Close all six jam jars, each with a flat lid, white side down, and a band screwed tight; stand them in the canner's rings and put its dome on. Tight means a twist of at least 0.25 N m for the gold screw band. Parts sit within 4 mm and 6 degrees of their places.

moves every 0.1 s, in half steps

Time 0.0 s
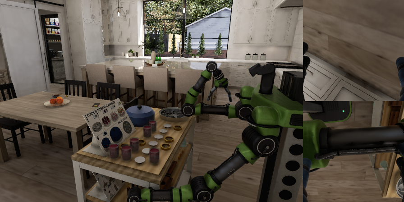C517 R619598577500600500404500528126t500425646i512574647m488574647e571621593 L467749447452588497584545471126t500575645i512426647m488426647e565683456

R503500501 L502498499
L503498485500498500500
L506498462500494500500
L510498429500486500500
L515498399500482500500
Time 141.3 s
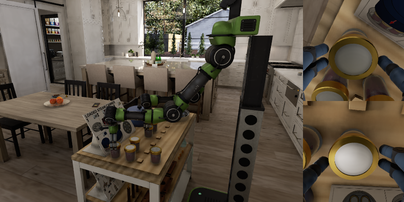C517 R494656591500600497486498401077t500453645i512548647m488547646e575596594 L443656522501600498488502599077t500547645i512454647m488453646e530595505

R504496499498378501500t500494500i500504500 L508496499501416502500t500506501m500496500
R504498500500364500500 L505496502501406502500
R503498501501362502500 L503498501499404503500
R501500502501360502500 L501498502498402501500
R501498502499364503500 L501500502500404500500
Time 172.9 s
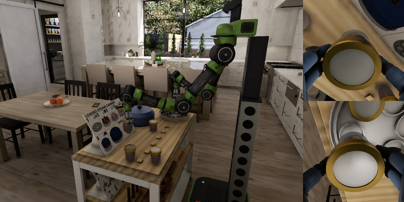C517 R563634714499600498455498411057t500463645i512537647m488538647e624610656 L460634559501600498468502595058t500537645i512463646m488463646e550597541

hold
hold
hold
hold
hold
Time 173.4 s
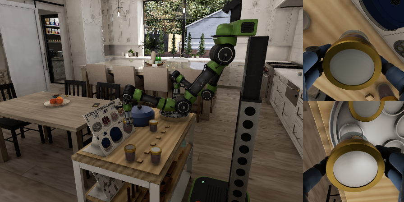C517 R563634714499600498455498411057t500463645i512537647m488538647e624610656 L460634558501600498468502595058t500537645i512463646m488463646e550597541

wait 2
R504518500
R505546502498500501500
R508576503497500503500
R509594505
R508600503
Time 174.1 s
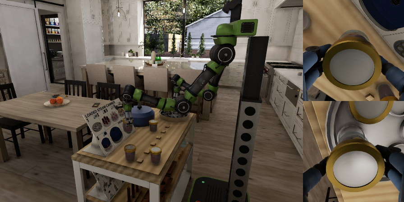C517 R564643714498600497455496411057t500463645i512537647m488538647e628611655 L460634558501600498468502595058t500537645i512463646m488463646e550597541

R507592501
R504570500
R504546499
R502522499
hold
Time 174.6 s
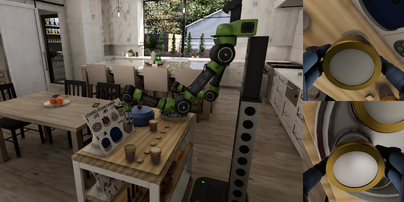C517 R564660714498600497455496411057t500463645i512537647m488538647e630612653 L460634558501600498468502595058t500537645i512463646m488463646e550597541

R504502499498500501500
hold
hold
R503496501500500500500
hold
hold
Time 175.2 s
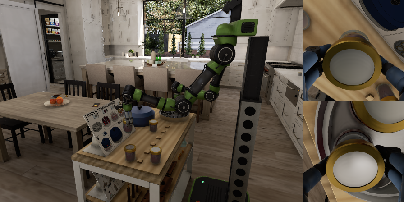C517 R564660715498600496455496411057t500463645i512537647m488538647e630612653 L460634558501600498468502595058t500537645i512463646m488463646e550597541

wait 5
Rt500528494i500476494m500476494
R502500499t500513498i500488498m500488498
R502504499t500499500i500500501m500500501
Rt500499500i500502500m500502500
R504504499t500498500i500503500m500503500
Rt500497500i500504500m500504500
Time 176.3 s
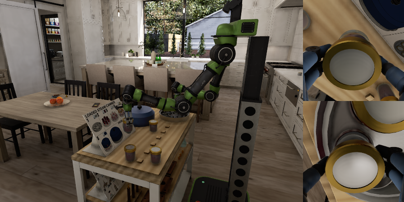C517 R564661714497600496455496411062t500460645i512540647m488540647e630612653 L460634558501600498468502595058t500537645i512463646m488463646e550597541

Rt500491500i500508500m500508500
Rt500488501i500510500m500509500
Rt500491500
hold
Rt500499500
